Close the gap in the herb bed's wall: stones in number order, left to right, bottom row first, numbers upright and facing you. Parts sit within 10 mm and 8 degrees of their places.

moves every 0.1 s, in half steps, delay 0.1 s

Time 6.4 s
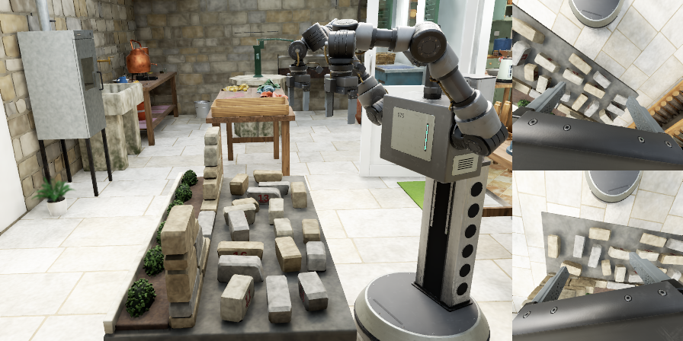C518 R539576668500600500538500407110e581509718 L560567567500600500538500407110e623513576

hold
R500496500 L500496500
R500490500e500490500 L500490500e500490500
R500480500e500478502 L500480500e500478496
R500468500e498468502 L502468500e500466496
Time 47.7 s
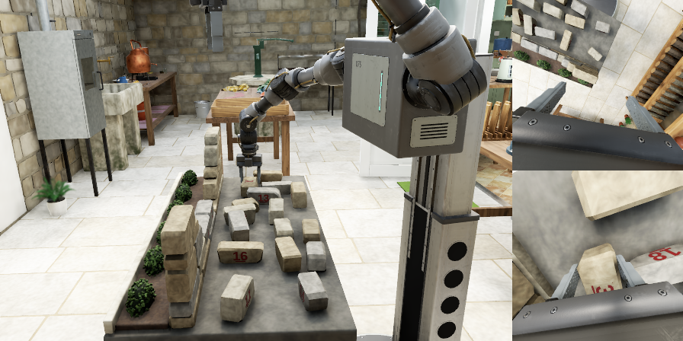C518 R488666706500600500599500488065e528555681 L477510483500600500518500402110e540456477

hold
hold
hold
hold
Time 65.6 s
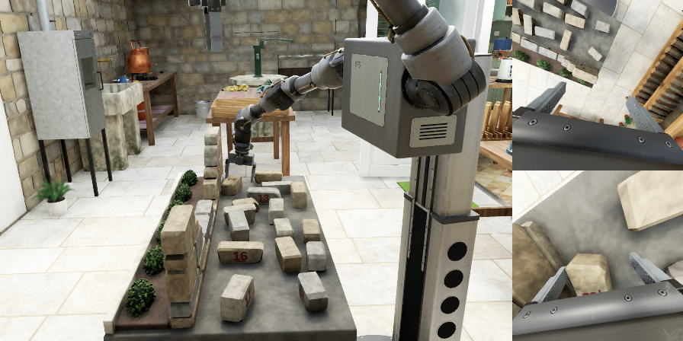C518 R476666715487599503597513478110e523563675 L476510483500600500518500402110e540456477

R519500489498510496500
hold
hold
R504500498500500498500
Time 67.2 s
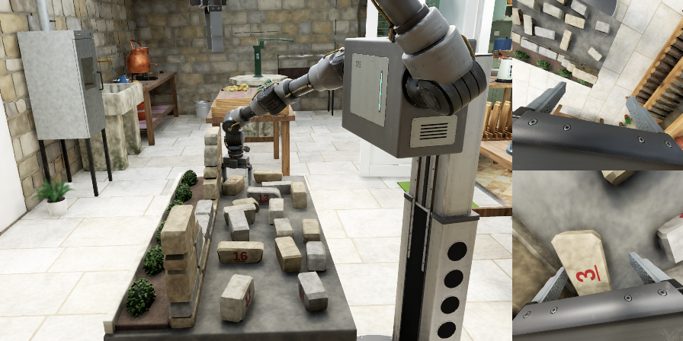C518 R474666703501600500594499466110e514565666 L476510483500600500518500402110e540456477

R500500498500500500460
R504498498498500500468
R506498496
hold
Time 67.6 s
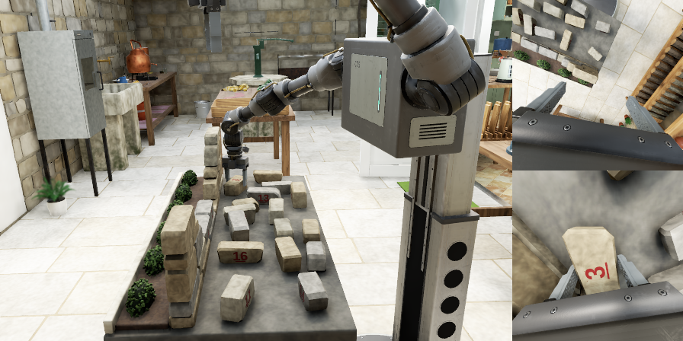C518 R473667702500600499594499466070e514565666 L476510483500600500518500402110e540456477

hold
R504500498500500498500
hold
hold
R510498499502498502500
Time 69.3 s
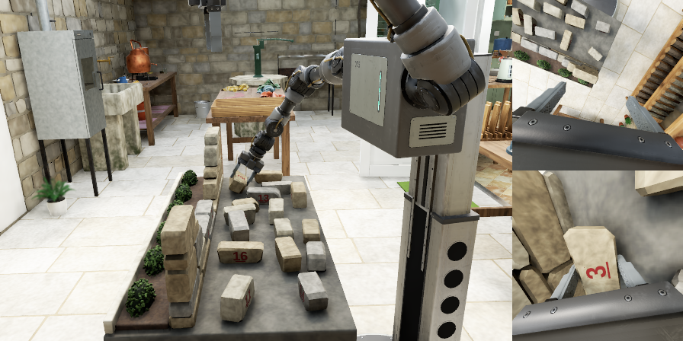C518 R475663703442581498581558504067e548553691 L476510483500600500518500402110e540456477

R502490498498482544500
R500494498496490542500
R496494500496498540500
R498494498496500536500
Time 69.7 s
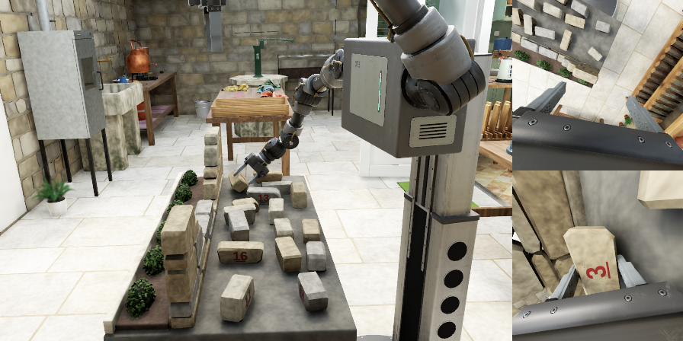C518 R476663703422561488560579512067e552565688 L476510483500600500518500402110e540456477

R500496498498500530500
R500496498499500520500
R500498498499500512500
R500496498
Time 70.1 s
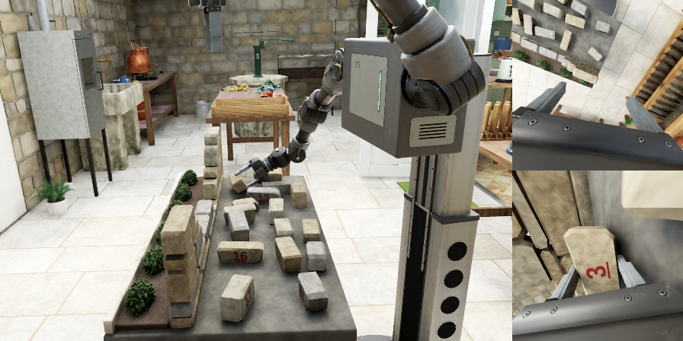C518 R475664703412545487544589510067e556582680 L476510483500600500518500402110e540456477

hold
R502496498
hold
hold
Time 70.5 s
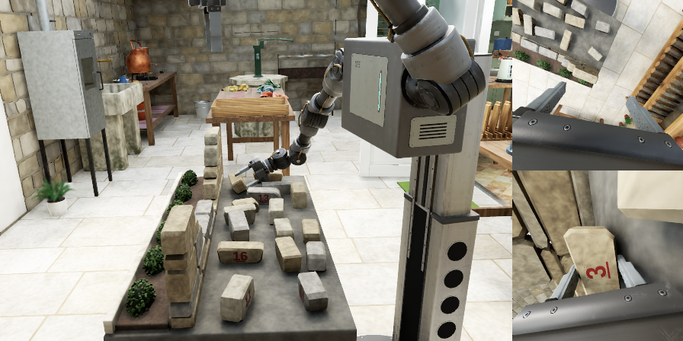C518 R475664703411543487542590510067e557585678 L476510483500600500518500402110e540456477

R502496498
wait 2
R502498498500500502500
R502500498502500502510
R500500498502500500508
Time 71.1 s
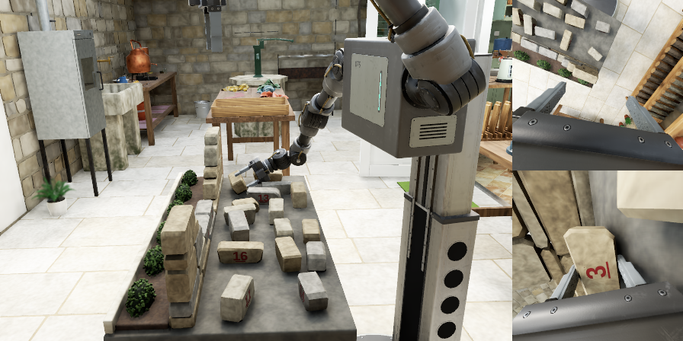C518 R475664703410543487542590510067e557585678 L476510483500600500518500402110e540456477

hold
hold
R504504500
R508502500
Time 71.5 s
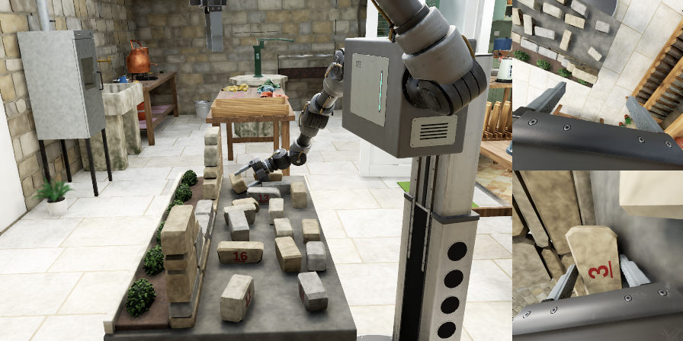C518 R475664703410542487541590511074e557585678 L476510483500600500518500402110e540456477

R512500501
R520500501
R526498503
R526498503
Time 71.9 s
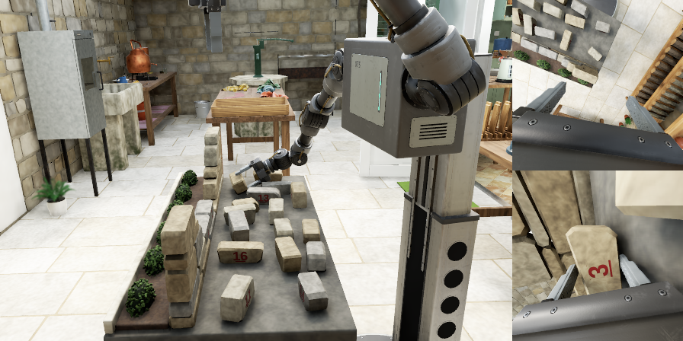C518 R476664703410542487541591511074e558585678 L476510483500600500518500402110e540456477

R528496503
R528496503
R530494506
R532490506
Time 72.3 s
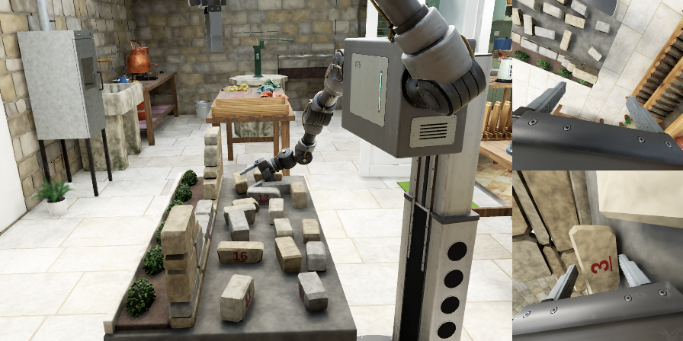C518 R482664704410543487542590511075e561583680 L476510483500600500518500402110e540456477

R536488502
R538484504
R530486504
R516494501
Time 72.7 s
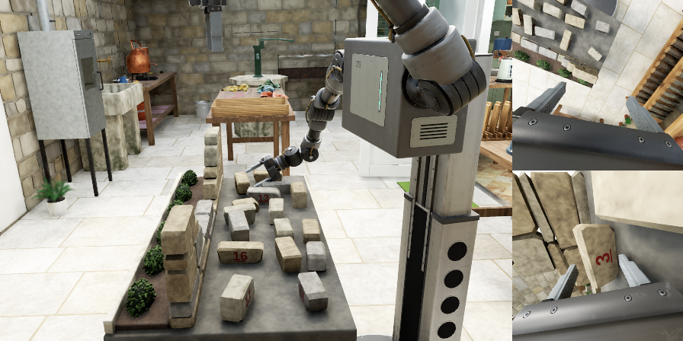C518 R488662705410543488542590511075e564579683 L476510483500600500518500402110e540456477

hold
hold
hold
R496486500501502488503
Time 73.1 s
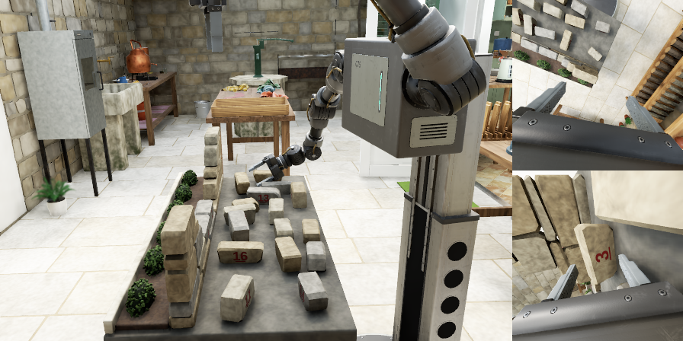C518 R491660705410543488542590511075e565578684 L476510483500600500518500402110e540456477

R496472500503502474500
R498460502504502464500
R502462498504500460500
R498464498504500458500
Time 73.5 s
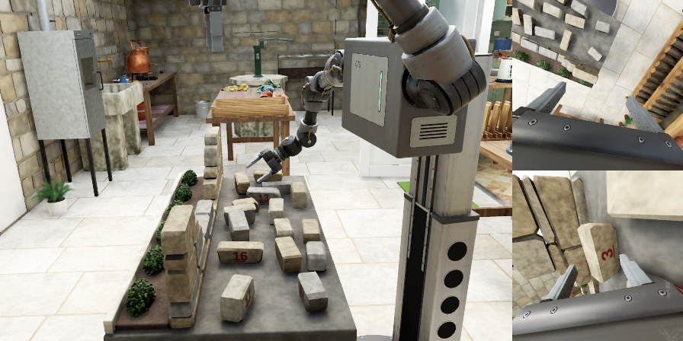C518 R490656705417555490554583512078e560560691 L476510483500600500518500402110e540456477

R494472498504500458500
R488480499504502456500
R486488499504502456500
R482492497504502456500
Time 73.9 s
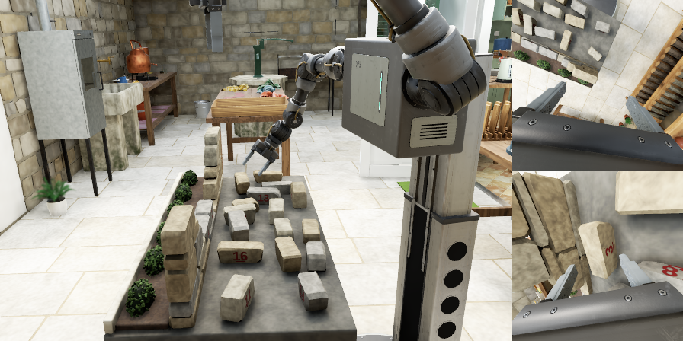C518 R489650705440580493578560514078e556539695 L476510483500600500518500402110e540456477

R482494497504502456500
R482496499504502456500
R482502499504502456500
R480512499504502458500
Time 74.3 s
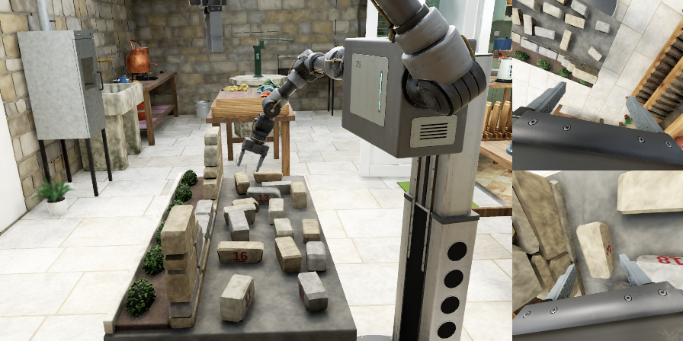C518 R485649705462593496592538514078e553538694 L476510483500600500518500402110e540456477

R478520497504502458500
R478526495504502460500
R478524491504502464500
R486516493501502478500
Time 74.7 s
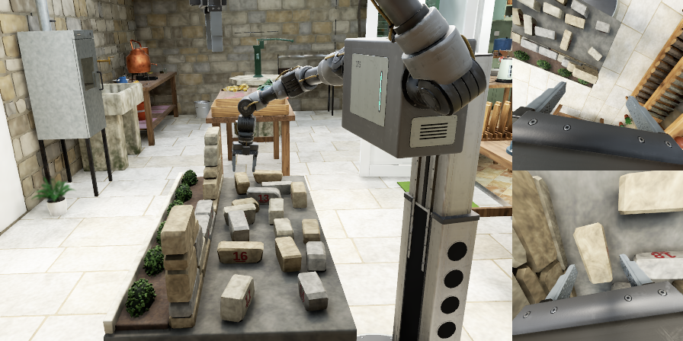C518 R481652704493600499599507514078e539553687 L476510483500600500518500402110e540456477

R496506496
R504502500502500498500
hold
hold
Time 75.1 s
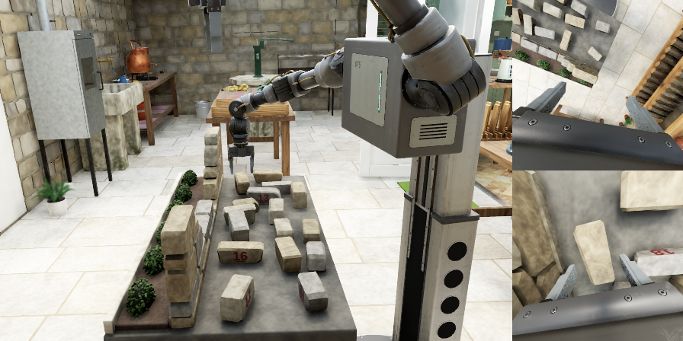C518 R479654704499600500599501513078e529557681 L476510483500600500518500402110e540456477

R500522500500500498500
R500542500
R498554500500498500500
R500552502
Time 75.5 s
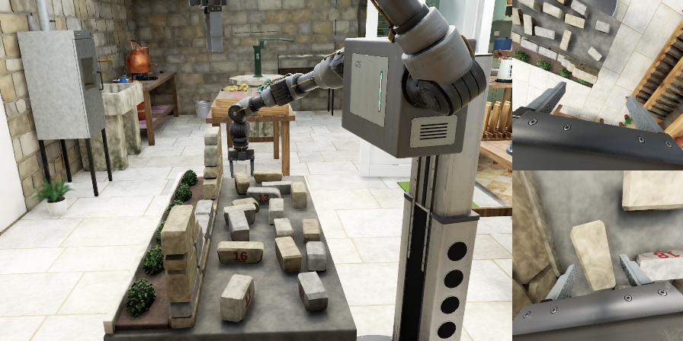C518 R479659704500600500599500513078e527560679 L476510483500600500518500402110e540456477

R502552500
R502548500502500500466
R498532500
R498514500
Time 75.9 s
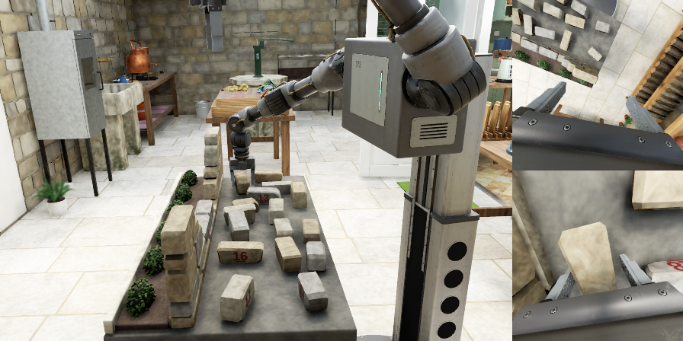C518 R480670704500600500599500514075e521568671 L476510483500600500518500402110e540456477

R498504500
hold
hold
hold
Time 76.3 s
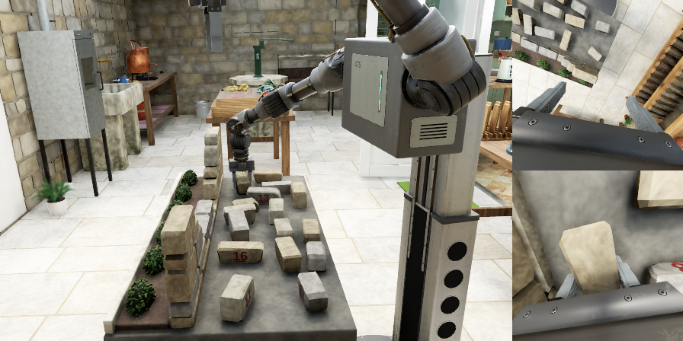C518 R479670704500600500599500514056e518570668 L476510483500600500518500402110e540456477

hold
hold
hold
R504478498500500498500
R502450494
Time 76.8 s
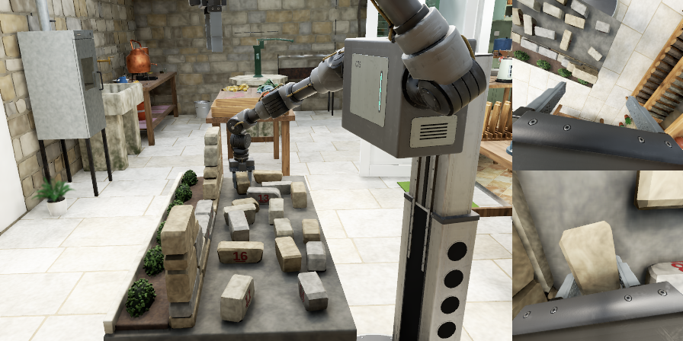C518 R479670704500600500599500514056e519570668 L476510483500600500518500402110e540456477

R499416482500502500500
R498388462
R498388428500504502500
R495402398500506502500
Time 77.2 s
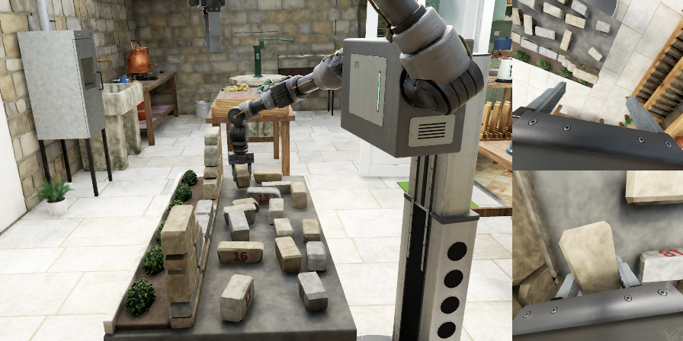C518 R479658700501600500599499513056e529560680 L476510484500600500518500402110e540456478

R493428373500506500500
R489444365498508500500e494484502
R477456359498508500500e465490484
R463460360498508500500e438488469
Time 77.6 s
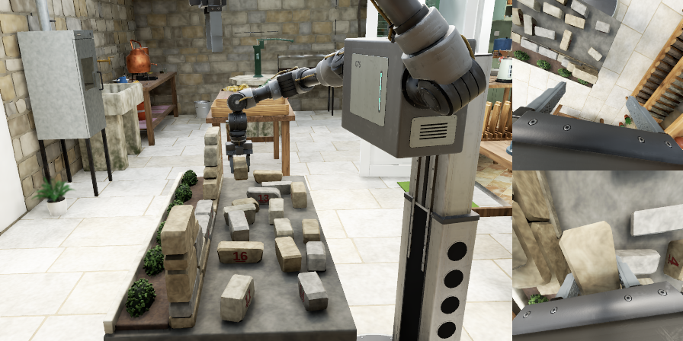C518 R478644677501600501600499509056e533554685 L476510483500600500518500402110e540456477

R442464375498508500500e418486454
R421468396500508500500e405482439
R400480419500506500500e398476425
R387496436500506502500e392474410
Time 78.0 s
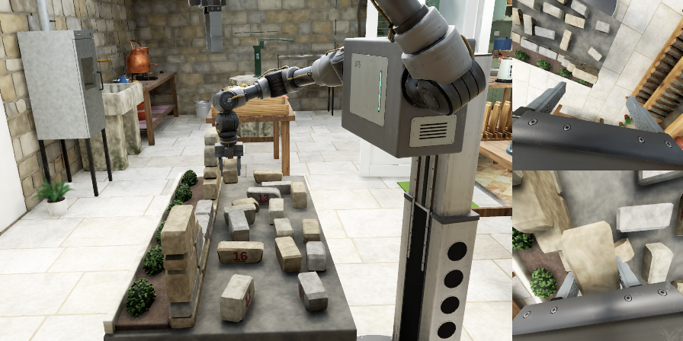C518 R467638652501600500600499503056e518552676 L476510483500600500518500402110e540456477

R404518459e414492415
R433540473e442514429
R471542486e468526454
R492528494e489518479
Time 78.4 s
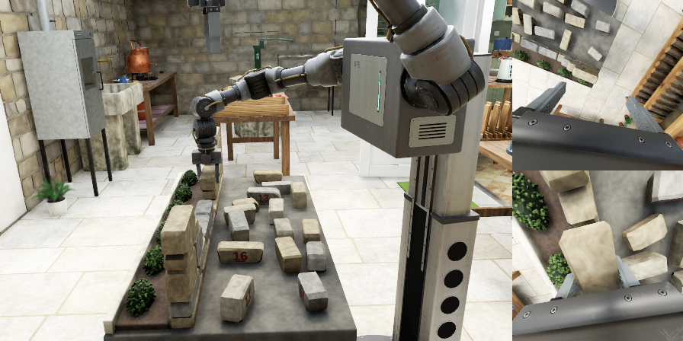C518 R448643642501600500600499500056e501551659 L476510483500600500518500402110e540456477

R502508500e498510496
Re498502498
R502492498
hold
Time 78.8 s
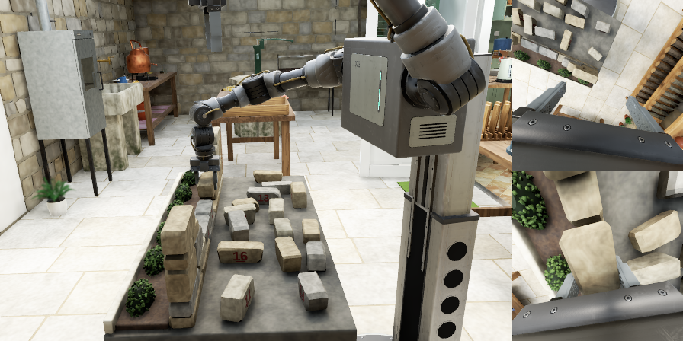C518 R447648642501600500600499500056e500554656 L476510483500600500518500402110e540456477

hold
hold
hold
R504488498
hold
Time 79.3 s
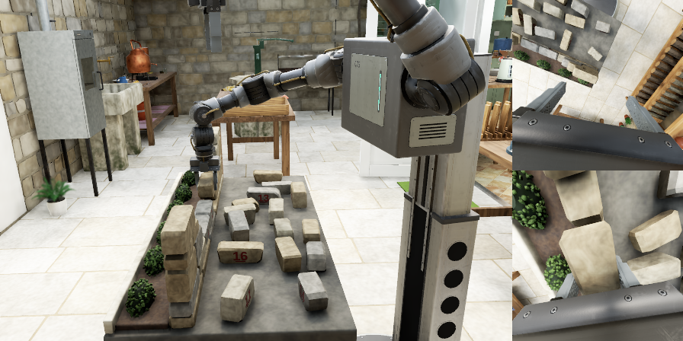C518 R447649642500600500600500500056e500554656 L476510483500600500518500402110e540456477

R502488498
hold
hold
hold
R502512498
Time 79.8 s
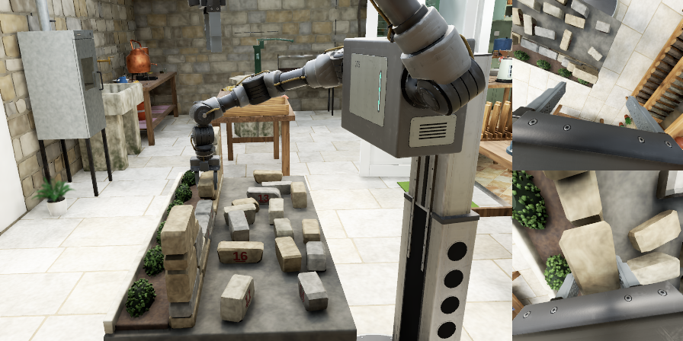C518 R447648642500600500600500500056e500554656 L476510483500600500518500402110e540456477

R502534496
R502548496
R500546498
R502536500
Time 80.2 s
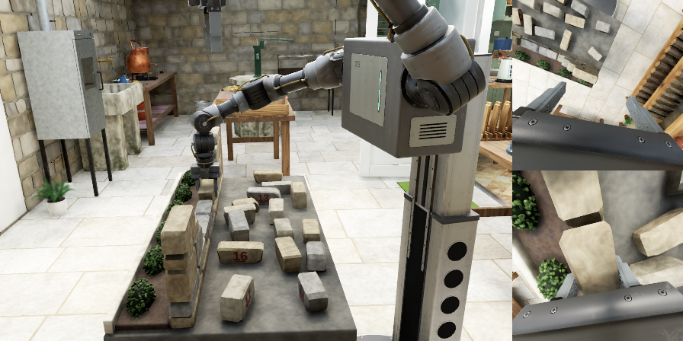C518 R447655641501600500600499500056e499558653 L476510483500600500518500402110e540456477

R502524500
R502512498
R502512498500502500520
hold
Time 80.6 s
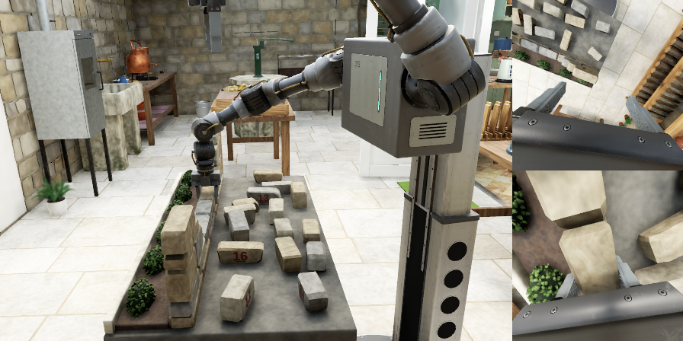C518 R447663641500600500600500500056e499562649 L476510483500600500518500402110e540456477

R502506500500500500500
hold
hold
hold
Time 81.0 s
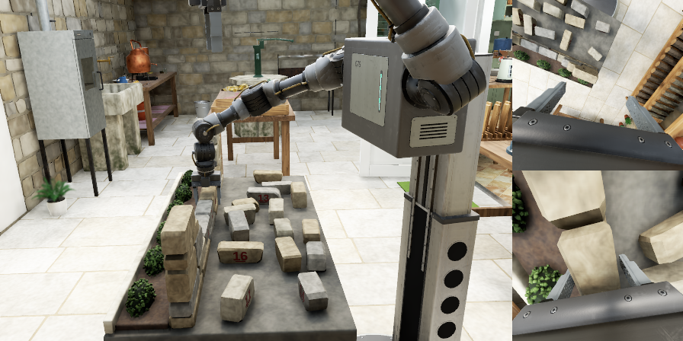C518 R447664641500600500600500499076e499563649 L476510483500600500518500402110e540456477

hold
hold
hold
R500502500
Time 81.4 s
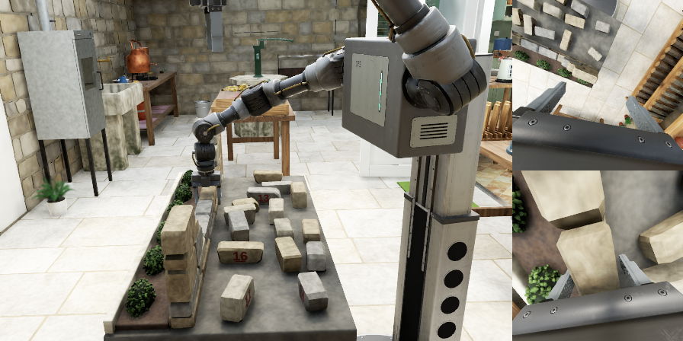C518 R447664641500600500600500499076e499563649 L476510483500600500518500402110e540456477

R500504500
R500502500
hold
hold
R500474500
